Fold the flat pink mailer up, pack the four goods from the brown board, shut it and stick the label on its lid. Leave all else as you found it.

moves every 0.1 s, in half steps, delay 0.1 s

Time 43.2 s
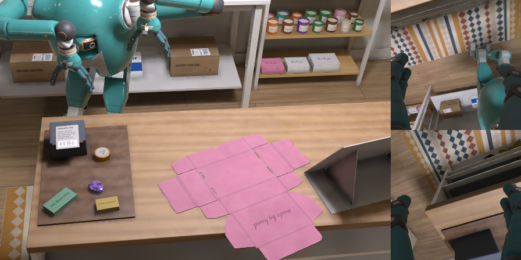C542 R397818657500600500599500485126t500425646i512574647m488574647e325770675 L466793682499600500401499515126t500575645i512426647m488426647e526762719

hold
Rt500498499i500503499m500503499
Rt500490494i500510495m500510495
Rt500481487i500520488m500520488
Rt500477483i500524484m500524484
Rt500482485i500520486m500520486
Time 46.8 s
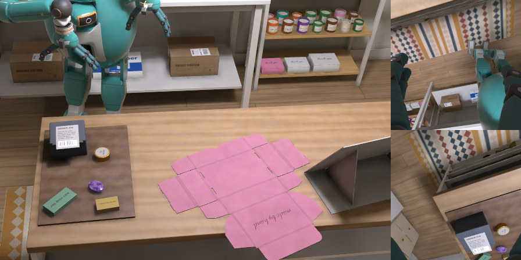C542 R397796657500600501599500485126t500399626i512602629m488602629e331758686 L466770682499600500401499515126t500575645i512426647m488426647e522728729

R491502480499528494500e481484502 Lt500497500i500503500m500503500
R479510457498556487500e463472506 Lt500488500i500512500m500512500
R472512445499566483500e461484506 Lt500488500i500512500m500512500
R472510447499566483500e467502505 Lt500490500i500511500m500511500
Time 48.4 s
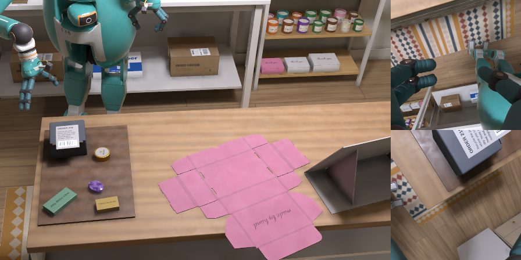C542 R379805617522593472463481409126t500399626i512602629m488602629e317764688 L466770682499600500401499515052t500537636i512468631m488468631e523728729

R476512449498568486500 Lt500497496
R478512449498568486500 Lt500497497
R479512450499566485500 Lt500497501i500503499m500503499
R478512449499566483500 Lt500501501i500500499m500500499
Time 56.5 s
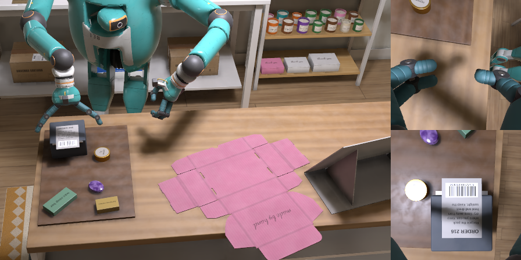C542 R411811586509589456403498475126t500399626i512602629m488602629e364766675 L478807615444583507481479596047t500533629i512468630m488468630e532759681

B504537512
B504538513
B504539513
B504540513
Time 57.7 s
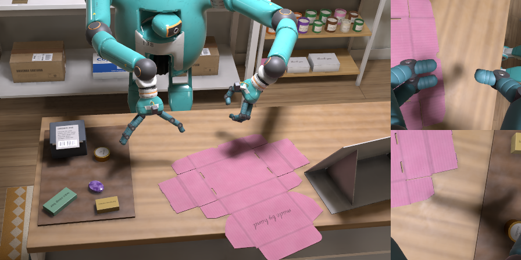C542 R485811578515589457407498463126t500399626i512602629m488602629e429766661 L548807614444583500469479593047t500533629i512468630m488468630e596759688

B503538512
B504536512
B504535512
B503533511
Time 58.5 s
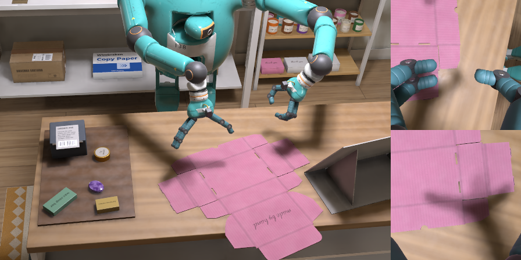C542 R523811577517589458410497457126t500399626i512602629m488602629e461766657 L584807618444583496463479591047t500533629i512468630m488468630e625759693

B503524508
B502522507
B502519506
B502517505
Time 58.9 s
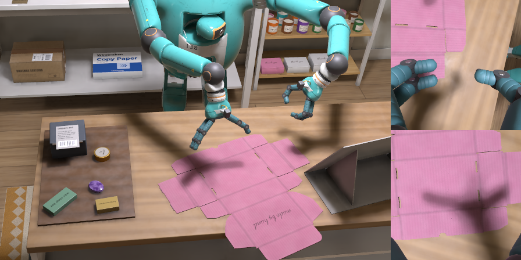C542 R539811578518589459411497455126t500399626i512602629m488602629e476766655 L598807620444583495461479590047t500533629i512468630m488468630e639759697

B501514505
B501511504
L498500501 B501509503
B501506502
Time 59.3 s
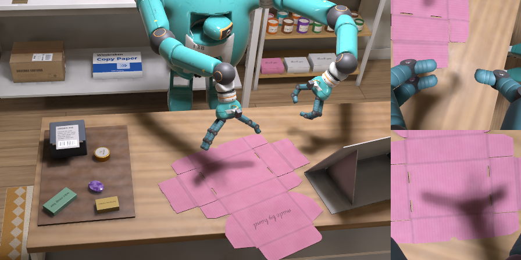C542 R546811578519589459411497454126t500399626i512602629m488602629e482766655 L605807621444583494460479589047t500533629i512468630m488468630e645759698

B500503501
hold
hold
hold
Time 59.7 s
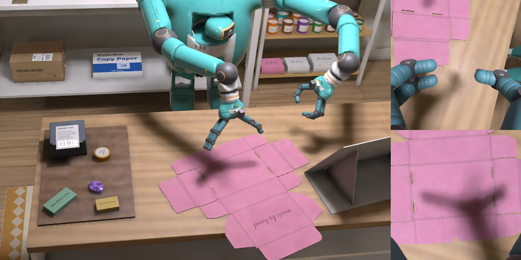C542 R547811578519589459411498454126t500399626i512602629m488602629e483766655 L605807621444583494460479589047t500533629i512468630m488468630e646759699

hold
hold
R505540497
R509578496498500501500
R513598494499500503500
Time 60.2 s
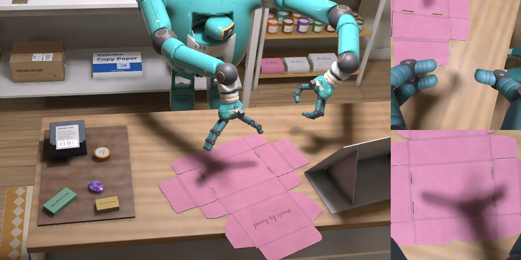C542 R547816578519589459411497454126t500399626i512602629m488602629e485770656 L605807621444583494460479589047t500533629i512468630m488468630e646759699

R512592492
R511588495498500501500
R505578497
R504558498498500501500
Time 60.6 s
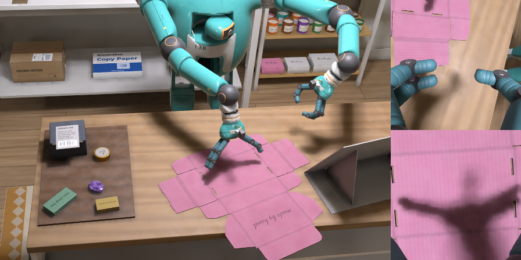C542 R550836577518589458411496454126t500399626i512602629m488602629e493778660 L605807621444583494460479589047t500533629i512468630m488468630e646759699

R502542499
R500522500
hold
hold
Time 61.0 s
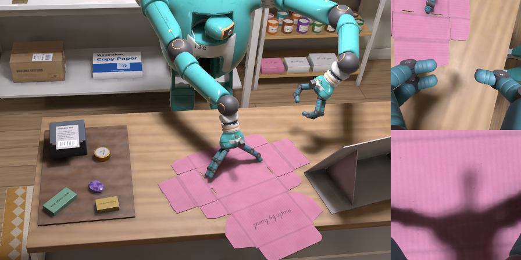C542 R550843576518589458411496454126t500398626i512602629m488602629e497779661 L605807621444583494460479589047t500533629i512468630m488468630e646759699

Rt500499500
hold
R500506500
R501510502
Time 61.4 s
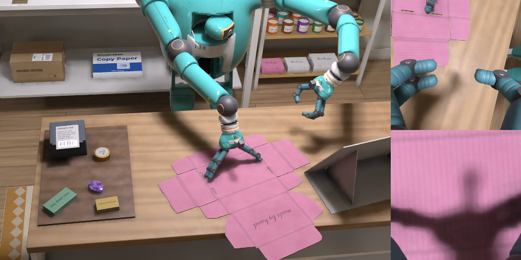C542 R550843576518589458411497454126t500397625i512602629m488602629e497780661 L605807621444583494460479589047t500533629i512468630m488468630e646759698

R498508514499502503500
R491508528499504503500t500501501
R484508541499504503500e417520480
R479508550500506504500t500502501e422516484
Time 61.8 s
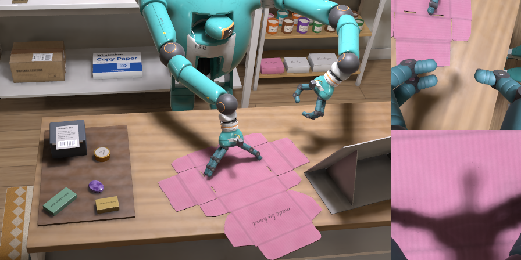C542 R549843581518589457410497456126t500397625i512602629m488603628e485783658 L605807621444583494460479589047t500533629i512468630m488468630e646759699

R476508560500506504500e423516488
R473510568499506503500t500502501
R470510572500504504500
R468510573
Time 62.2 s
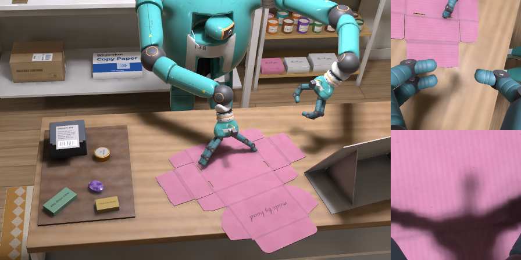C542 R544843594516589457408497461126t500398625i512602629m488603628e469786657 L605807621444583494460479589047t500533629i512468630m488468630e646759699

R467510571m500499501
R466510572500498504500e443508505
R465510570500496504500
R462510569500492504500
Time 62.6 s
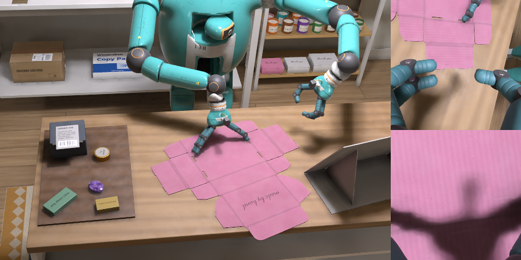C542 R538843608516589457408497460126t500398625i512602629m488603628e457788658 L605807621444583494460479589047t500533629i512468630m488468630e646759699

R459510568500488504500m500498501
R459510566501482506500
R457510563501476506500e438496514
R453510560500470504500e433490517
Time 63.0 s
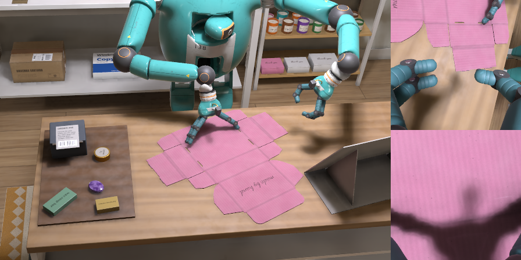C542 R530843621521589459414497449126t500398625i512602629m488601629e444789661 L605807621444583494460479589047t500533629i512468630m488468630e646759699

R455510546500466504500
R462510531500464504500
R475510517500474504500m500501499
R486510509
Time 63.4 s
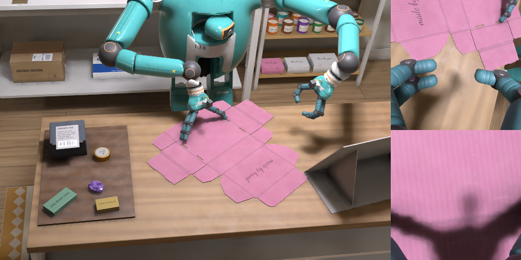C542 R524843628529588463426497433126t500398625i512602629m488601630e434787663 L605807621444583494460479589047t500533629i512468630m488468630e646759699

Rm500502499
hold
Rm500502499
R495514504t500500501
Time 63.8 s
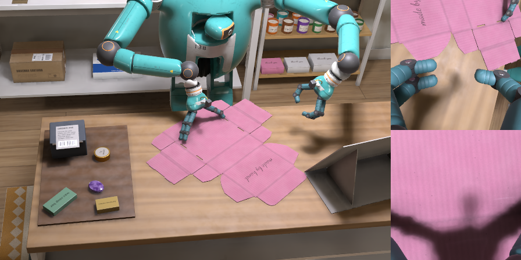C542 R523843628530588464427497432126t500398626i512602629m488603628e432787664 L605807621444583494460479589047t500533629i512468630m488468630e646759699

R495520503
R495520504m500499501
Rt500501501m500498501
R488518512499500507500
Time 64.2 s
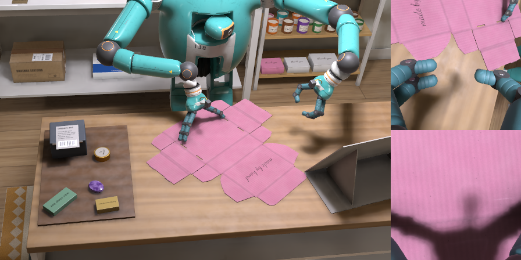C542 R523843628531588464427498432126t500397625i512602629m488604627e432787664 L605807621444583494460479589047t500533629i512468630m488468630e646759699

R479518521499504507500m500497502
R471518527498506505500
R466518525498504505500t500502502
R461518521498498505500m500497502
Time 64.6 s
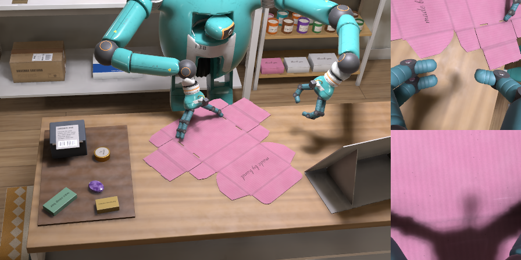C542 R519843631529588463425497434126t500397625i512602629m488603628e428787666 L606807621444583494460479589047t500533629i512468630m488468630e646759699

R460518514500492504500t500503502
R460518508500484504500
R462518498500476504500e465478515
R464520489500468504500
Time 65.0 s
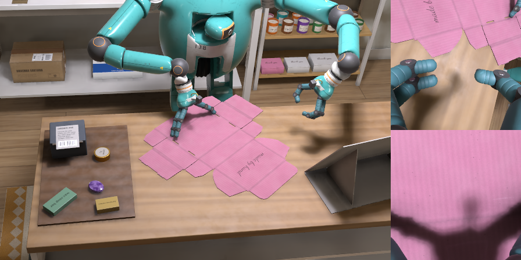C542 R513843633533588467432497427126t500397625i512602629m488603628e421784669 L606807621444583494460479589047t500533629i512468630m488468630e646759699

R468520484498466505500t500504503
R477520489498474505500
hold
R488520499t500504503
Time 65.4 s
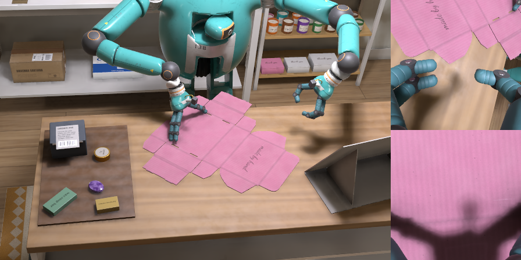C542 R510843631537588472444497417126t500397625i512602629m488603628e418780671 L605807621444583494460479589047t500533629i512468630m488468630e646759699

Rm500497502
R490520498t500505503
R487520491498484505500
R480520481498468505500
R479520475497458504500
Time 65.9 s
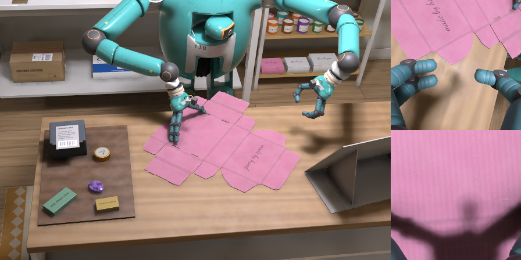C542 R509843629539589476452497412126t500398625i512602629m488603628e418779671 L605807621444583494460479589047t500533629i512468630m488468630e646759699

R482520476497456504500
R486520476497456504500t500505503
R491520476497456504500
R494520478498456505500
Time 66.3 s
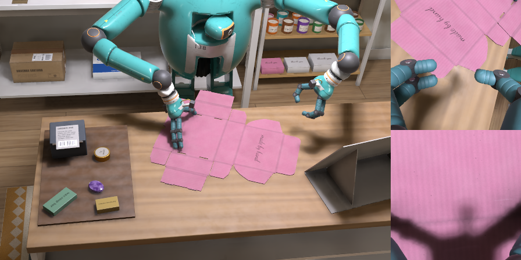C542 R508843624545588488479497402126t500398625i512602629m488603628e419777669 L605807621444583494460479589047t500533629i512468630m488468630e646759699

R499520479497456508500
R501520479498456510500
R505520482498456510500m500496502
R510518484497456508500
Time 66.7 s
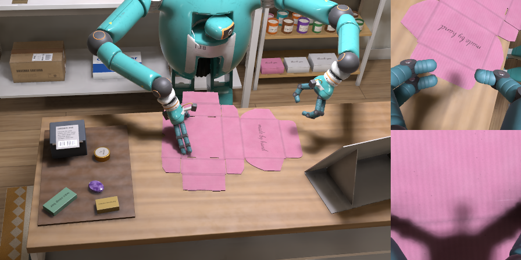C542 R509843619542591500507497400126t500398625i512602629m488603628e426778665 L605807621444583494460479589047t500533629i512468630m488468630e646759699

R513518485497456508500
R517520485497458508500t500504503
R520520486497458508500
R520520486496456506500m500498501
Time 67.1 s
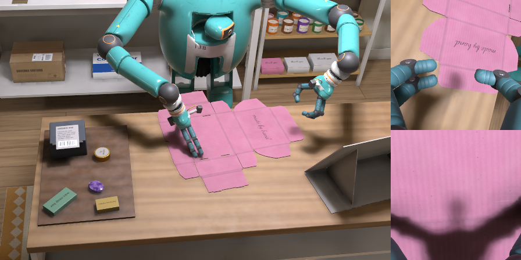C542 R513844616536593510534496406126t500398625i512602629m488601629e437779660 L605807621444583494460479589047t500533629i512468630m488468630e646759699

R523518487496456506500
R524518486496456506500e565498482
R524518486496456506500m500499500
R524518486495456507500
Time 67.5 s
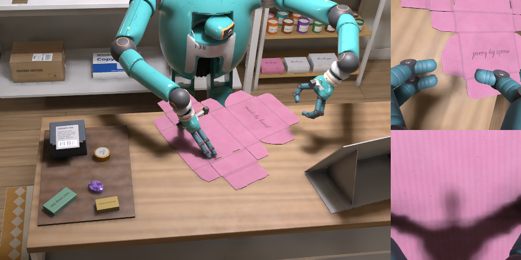C542 R517844613530594516557496418126t500398625i512602629m488601629e446778657 L605807621444583494460479589047t500533629i512468630m488468630e646759699

R527518487495456507500
R527518487495456504500
R530518488495456504500m500500499
R531518492494458505500
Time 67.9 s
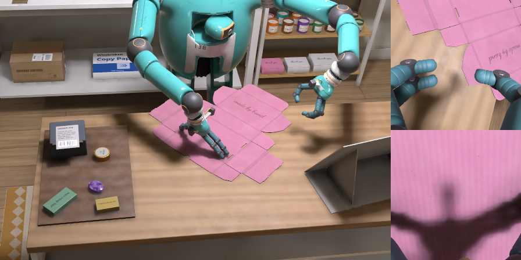C542 R524844610519596520580496440126t500398625i512602629m488601629e465777654 L605807621444583494460479589047t500533629i512468630m488468630e646759699

R533518495495458504500
R533518495495456504500
R534518497495456503500m500501499
R535518503495456503500
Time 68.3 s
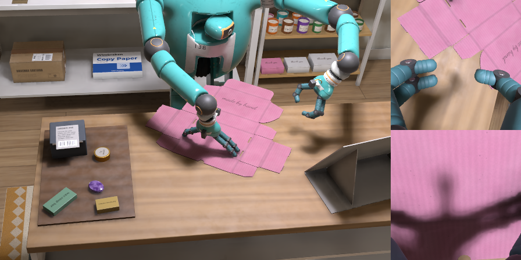C542 R530844608511597520593497464126t500398625i512602629m488601629e480776656 L605807621444583494460479589047t500533629i512468630m488468630e646759699

R536516505495456503500
R538516506494456501500m500501499
R539516508494456501500
R538516511494456501500
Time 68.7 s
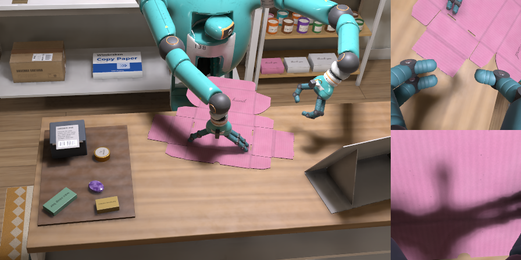C542 R538844609504599517600497492126t500398626i512602629m488602628e492775659 L605807621444583494460479589047t500533629i512468630m488468630e646759699

R537516513496458500500
R527516509497470499500
R512516507
Rt500503504
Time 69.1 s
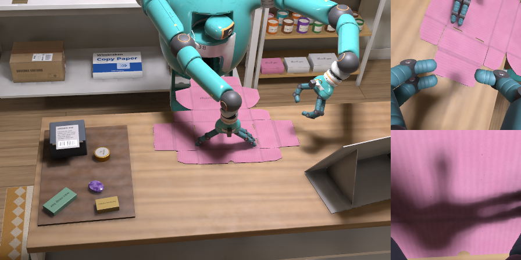C542 R543844610501599514599498510126t500398626i512602629m488602628e499775662 L605807621444583494460479589047t500533629i512468630m488468630e646759699

R503516505502494499500t500503504
Rt500503504
R500516504
Rt500504503
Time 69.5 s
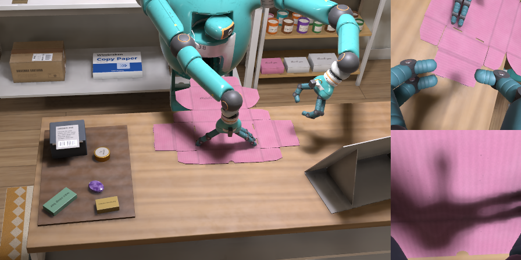C542 R543844610501599513599498511126t500397626i512602629m488602628e499775661 L605807621444583494460479589047t500533629i512468630m488468630e646759699

R498516510502494499500
R493516519502492499500
R492516524t500505503
R491516527502494499500e452502483
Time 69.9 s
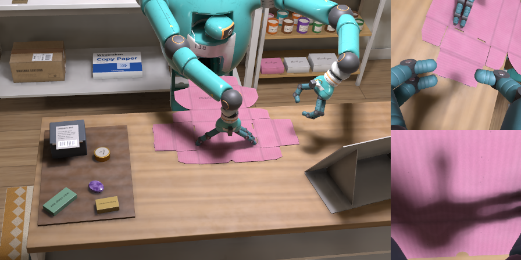C542 R542844612501599513599498514126t500397625i512602629m488603628e492775658 L605807621444583494460479589047t500533629i512468630m488468630e646759699

R492514521e466502490
R493514514m500499501e484506494
R495506509504498500500e492504497
R497492508m500498501
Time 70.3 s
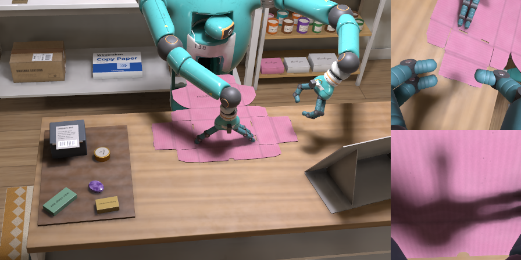C542 R541844614500599513599498516126t500399626i512602628m488604627e488774657 L605807621444583494460479589047t500533629i512468630m488468630e646759699

R497466512m500497502
R496436520t500502502
R492426539504502498500t500498499m500501499
R486434560506502499500t500496498 L497504499
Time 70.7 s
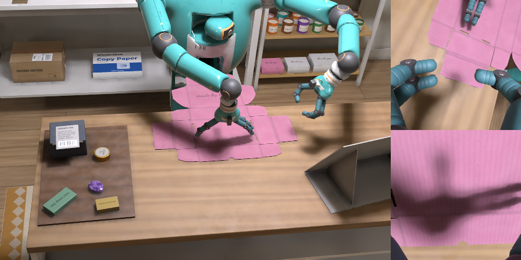C542 R541833619500599514599497516126t500401628i512602629m488600630e480768654 L605807621444583494460480589047t500533629i512468630m488468630e646759699

R483440570509502500500 L473506486
R483440572512502501500t500498498e451468495 L442508468
R483442570512500501500 L424508457
R483442570510500502500 L420508454
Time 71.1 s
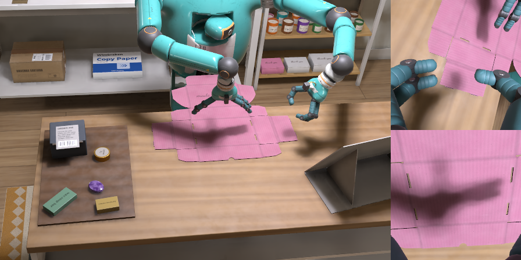C542 R537819634500598520599497515126t500398626i512602628m488600630e468762653 L595807615444583494460479589047t500533629i512468630m488468630e640760692

R483454577512502501500 L423510455
R481466582512502501500 L424508457
R480480587512502501500 L424508457500498500500
R479490592512502501500e466498503 L421508456e432500455
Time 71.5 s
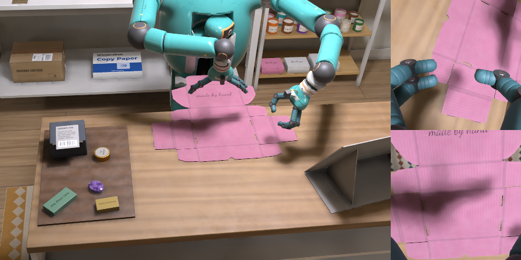C542 R534812649500597526599497514126t500398626i512602629m488600630e462760653 L581809607444583494460479589047t500533629i512468630m488468630e631762684

R479494592512502501500e469498504 L421508456
R480494589512502501500e472502502 L424506457
R487496561509500500500 L449506471
R494500525
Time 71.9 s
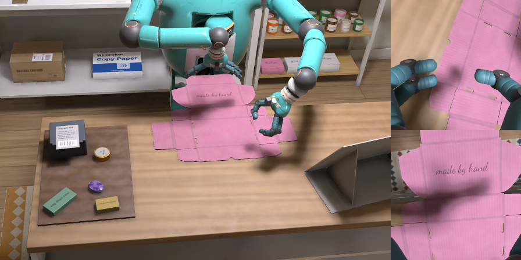C542 R529810670499594533599496512126t500398626i512602629m488600630e454760654 L564810597444583494460479589047t500533629i512468630m488468630e612762674

R501500502503500501500 L501500497
hold
hold
hold
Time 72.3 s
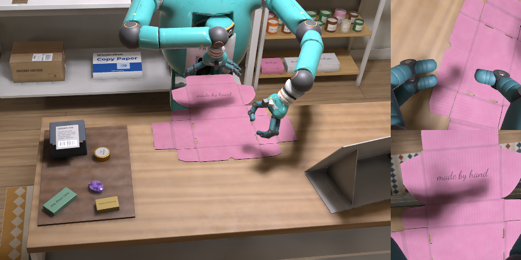C542 R529810670499594534599497512126t500398626i512602629m488600630e454760654 L564810597444583494459479589047t500533629i512468630m488468630e612762674

hold
L500502500
R499502498
hold
hold
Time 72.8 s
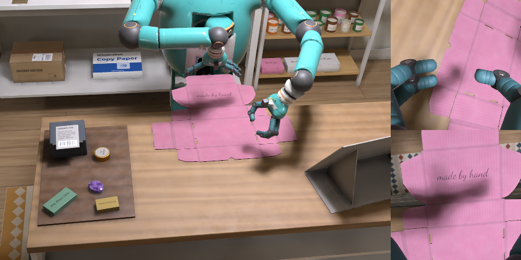C542 R529810670499594534599497512126t500398626i512602629m488600630e454760654 L564810597444583494459479589047t500533629i512468630m488468630e612762674

R500500500
Rt500500501i500499501
Rt500505506i500494505m500496504
Rt500515513i500484512m500486511
Rt500523517i500476515m500477515
Rt500522514i500477513m500477513
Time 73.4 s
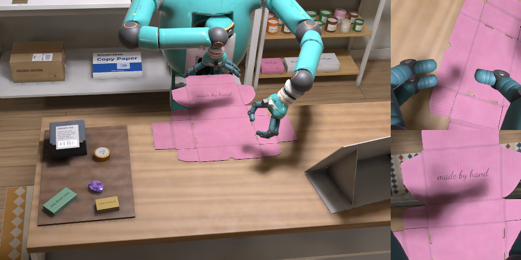C542 R529810670499594534599497512126t500406634i512593636m488594636e454760654 L564810597444583494459479589047t500533629i512468630m488468630e612762674

Ri500485508
hold
hold
Rm500499501
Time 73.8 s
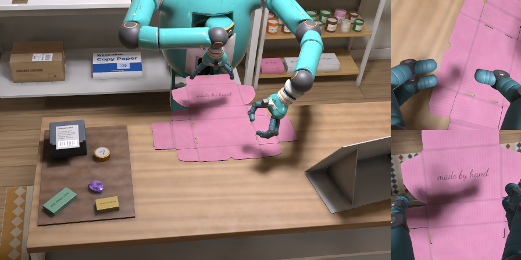C542 R529810670499594534599497512126t500424645i512575646m488575646e454760654 L564810597444583494459479589047t500533629i512468630m488468630e612762674

R498516505t500507500i500492500m500492500 L499510498502496504500
R494554516t500512500i500488500m500487500 L497532493503488512500
R492590526500498500500t500512500i500488500m500488500 L494552487506480517500
R492602530t500506502i500497501m500497501 L493560486508476521500
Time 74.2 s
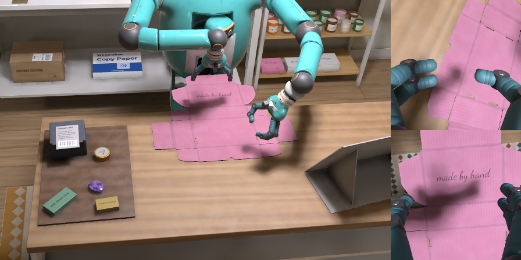C542 R528818672499594535599497512114t500434646i512565647m488564647e453766654 L563815596440580492456475586047t500533629i512468630m488468630e612768674

R491594528t500497500i500499500m500499500 L493556486506476522500
R492582521t500499500i500499500m500499500e495540507 L496558487506476522500
R494568512t500501499 L495558489504480518500
R497558504t500505500i500498500m500497500 L497560493503488512500
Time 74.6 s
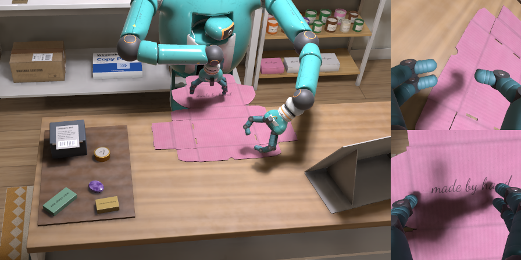C542 R526837677499594534599497513109t500435646i512562647m488561647e452776655 L561827593431570484446464576047t500533629i512468630m488468630e612778676

R500544500t500517502i500487502m500487502 L497554504
R500522500t500528501i500479501m500478501 L497530521
R501494497t500497499i500502499m500501500 L496508537e562502528
R500458491m500508499 L496502546e566496531
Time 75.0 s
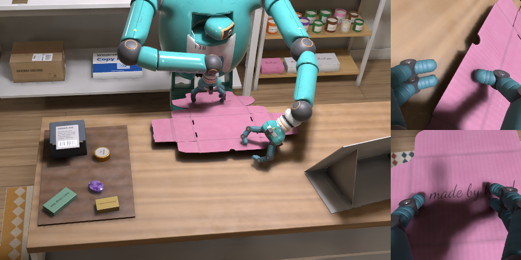C542 R526844677499594535599496513077t500455648i512547648m488550648e452779656 L560835595429568483445461574047t500533629i512468630m488468630e617782679

R503436474m500514498 L495502540e550498525
R505446449 L497500521e525498515
R504470429498500501500m500502499 L498500505501500502500e506500504
R504488412m500499500
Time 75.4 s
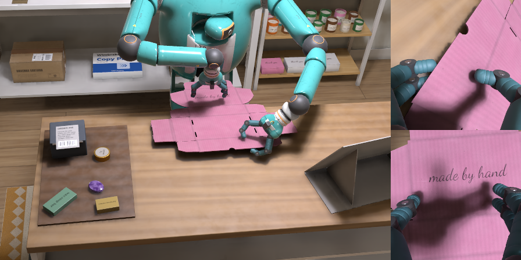C542 R527833670499594534599496513106t500439646i512560647m488562646e453772654 L560836602429568483445461574047t500533629i512468630m488468630e623782682

R506498402496498500500
R507500399 L500500500
R507500399496500500500
R506500397
